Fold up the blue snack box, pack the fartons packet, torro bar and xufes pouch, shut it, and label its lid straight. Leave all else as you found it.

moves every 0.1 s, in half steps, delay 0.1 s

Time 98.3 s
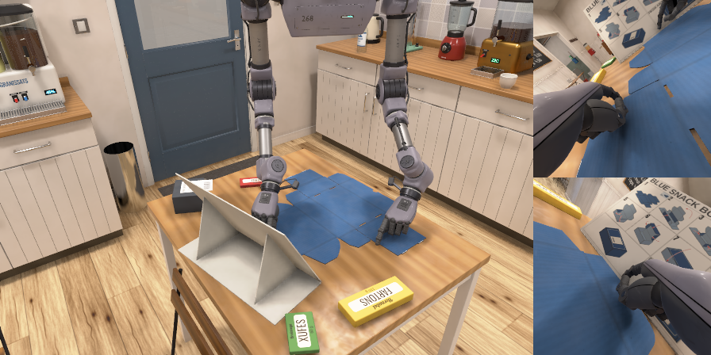C530 R493698500494597476476475406000t532578595i526611622m505540564r489537559l473536555e492607596 L591701496488598486563519575000t532422595i526390621m505460564r489462559l473464555e605608582

Ri500501499 L516506525
R499502502i500499500 L514508525i499511503
R499502502 L514508525
R497502503 L512508526i499509503
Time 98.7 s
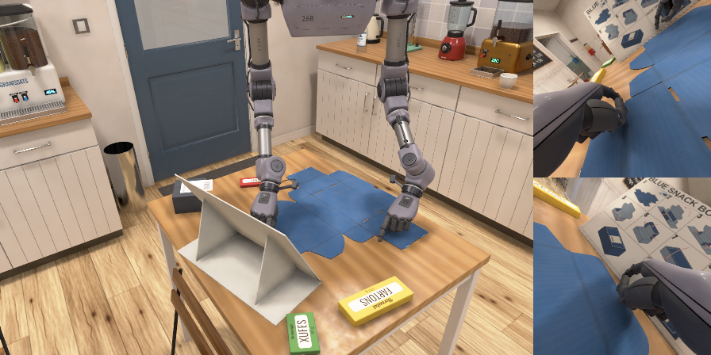C530 R492698499494597476475476406000t532578595i527611621m505540564r489537559l473536555e492607596 L593701499488598485563519575000t532422595i526392622m505460564r489462559l473464555e607608586

L512508526
Li499508502
L503508514
hold
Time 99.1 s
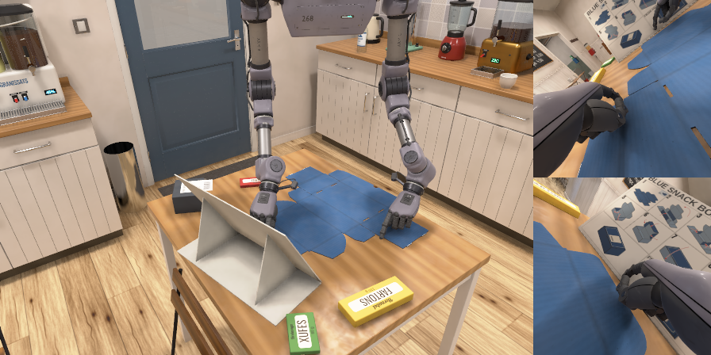C530 R492698500494597476475476406000t532578595i526610621m505540564r489537559l473536555e491607596 L595701502488598485563519575000t532422595i526391622m505460564r489462559l473464555e609608589

Li499508502
hold
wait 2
R499482502 L501480506
R499466502 L501456506i499508503
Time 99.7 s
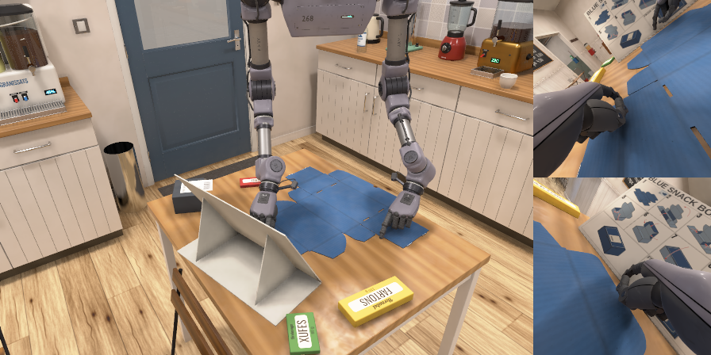C530 R492698500494597477475476406000t532578595i526610621m505540564r489537559l473536555e491607596 L595701503488598485563519575000t532422595i526392622m505460564r489462559l473464555e609608589

R501472504 L501462504i500501501
Li501493498
Li501492497
hold
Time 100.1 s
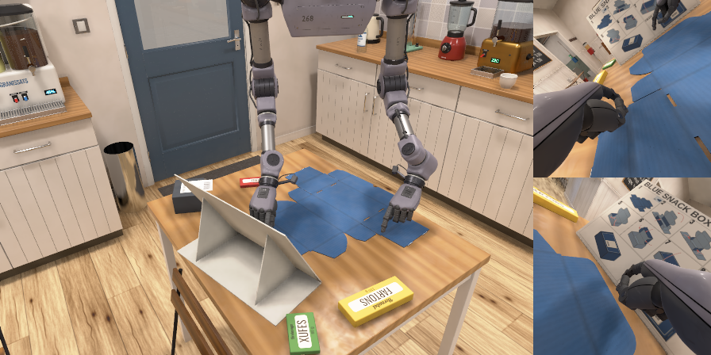C530 R492693500494597477475476406000t532578595i526610621m505540564r489537559l473536555e494606600 L595695503489598486563517575000t532422595i526394623m505460564r489462559l473464555e608607593

L500500502
hold
R491486504500498500500 L514498507500502500500
R472464513500496500500 L538496522500506500500
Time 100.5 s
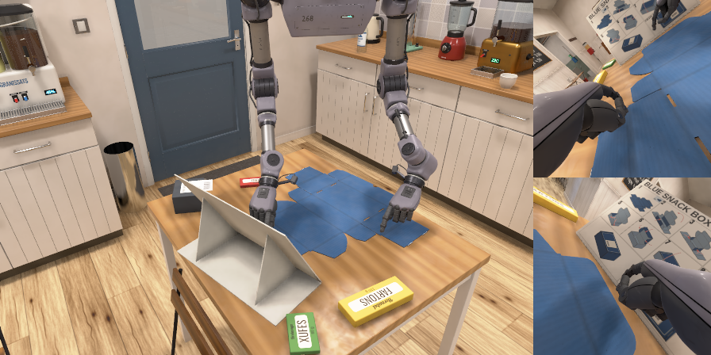C530 R492693500494597477475476406000t532578595i526610621m505540564r489537559l473536555e494606600 L595695504489598487564517575000t532422595i526390621m505460564r489462559l473464555e608607593

R460446522500494500500 L557496534500510502500
R464448531500490500500 L560496537499512502500
R476460537500486500500 L559496533499512502500
R481470543500484502500 L558500536498514500500
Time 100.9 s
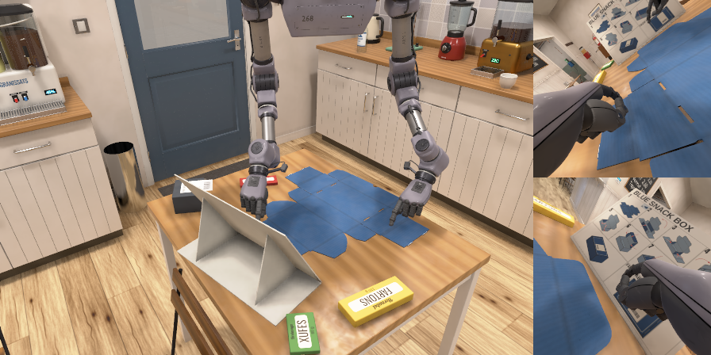C530 R485683505496597476480476405000t532578595i526610621m505540564r489537559l473536555e495604608 L606694510487598487569518570000t532422595i526390621m505460564r489462559l473464555e618605597

R491480547500482502500 L558502536498514500500
R504494551502478501500 L558504538500516502500
R512504553502474501500 L560504537500518502500
R521510561502468501500 L567504540499520502500
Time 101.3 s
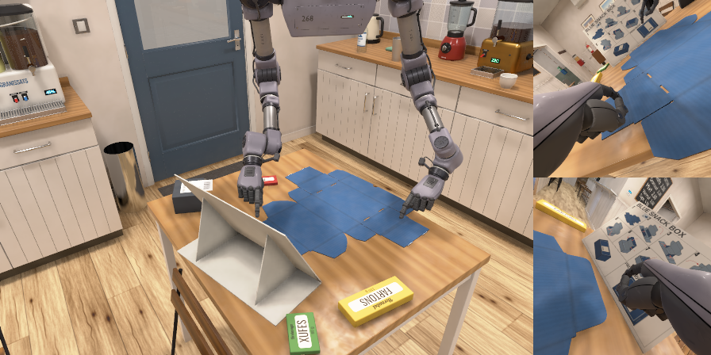C530 R484681515499597476494476403000t532578595i526610621m505540564r489537559l473536555e497600617 L618694518485598488576519563000t532422595i526390621m505460564r489462559l473464555e631601598

R522516575502462501500 L575506548499522502500
R526520582502460501500 L561506539499518502500
R528520584502458500500 L530502515
R526520582502458500500
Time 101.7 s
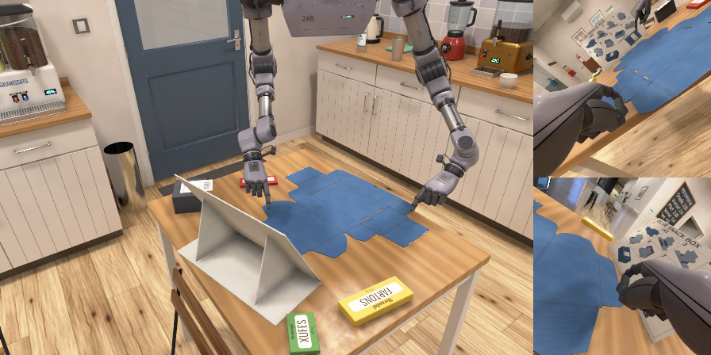C530 R489684530503597477519477405000t532578595i526610621m505540564r489537559l473536555e493595627 L631695526483598488583521552000t532422595i526390621m505460564r489462559l473464555e642597596

R524520585502458500500
R526522584502460500500
R528522584501460498500 L500500500
R526522584501458498500
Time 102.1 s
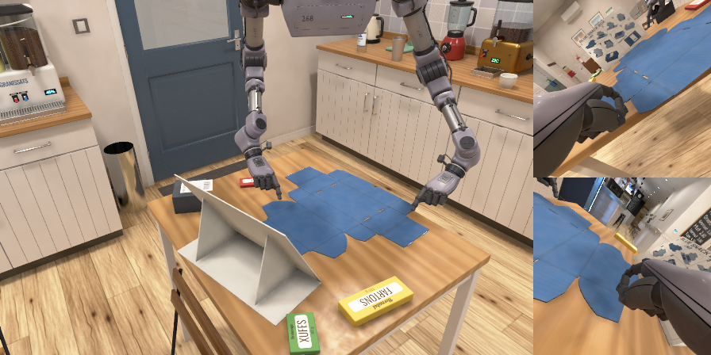C530 R495688547509597480545478414000t532578595i526610621m505540564r489537559l473536555e484590634 L631695526482598489583521552000t532422595i526390621m505460564r489462559l473464555e643596595

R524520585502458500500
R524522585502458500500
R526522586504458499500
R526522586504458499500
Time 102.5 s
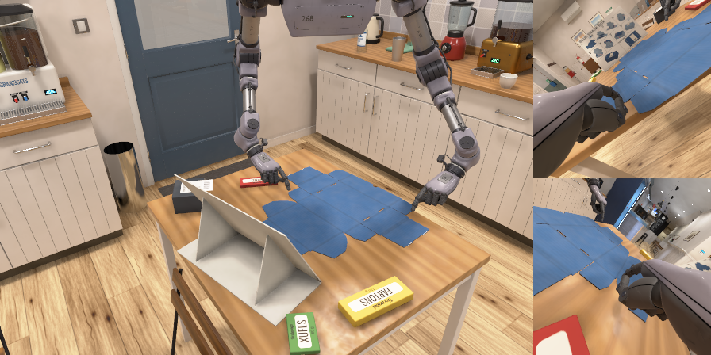C530 R501692564514598483568478430000t532578595i526610621m505540564r489537559l473536555e478587637 L631695526482598489583521552000t532422595i526390621m505460564r489462559l473464555e643596595

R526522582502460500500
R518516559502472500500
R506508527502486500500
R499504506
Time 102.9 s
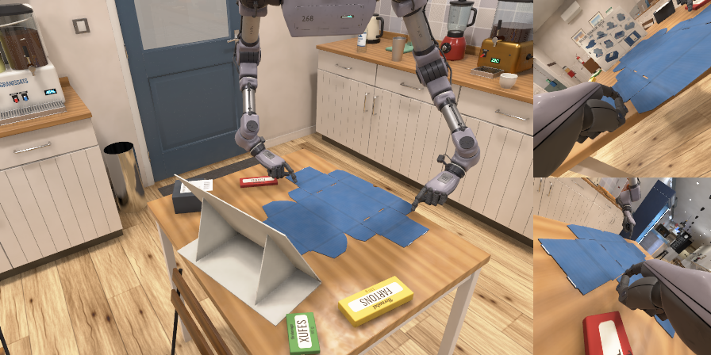C530 R505695579518598488582479448000t532578595i526610621m505540564r489537559l473536555e478585639 L631695526482598489583521552000t532422595i526390621m505460564r489462559l473464555e643596595

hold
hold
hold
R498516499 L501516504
